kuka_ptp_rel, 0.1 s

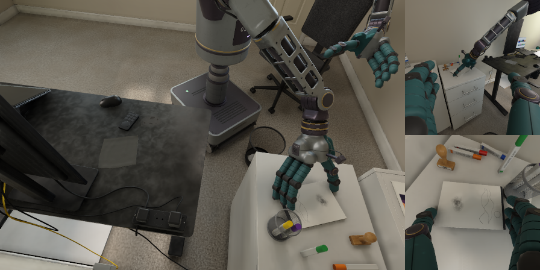R joints 31 76 30 76 53 -44 3, 951 -375 755, 55 -30 -78, -37 -92 9, 198, tips 0 -120 231, 37 107 235, 0 107 235, -37 115 233. L joints 39 63 16 92 58 64 -63, 721 94 994, 26 -96 -7, -97 -26 1, 202, tips 0 120 232, 37 -117 234, 0 -117 234, -37 -117 234. Torso joints 164. Camera 917 -891 1494, -45 38 -81, 60 80 4

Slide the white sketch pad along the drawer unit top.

R: GRIP(175.1)
R: SET_thumb({thumb_x 0.0, thumb_y 2.1, thumb_z 0.6})
R: SET_middle({middle_x 0.0, middle_y -1.5, middle_z 0.3})
R: SET_ring({ring_x 0.0, ring_y -1.4, ring_z 0.7})
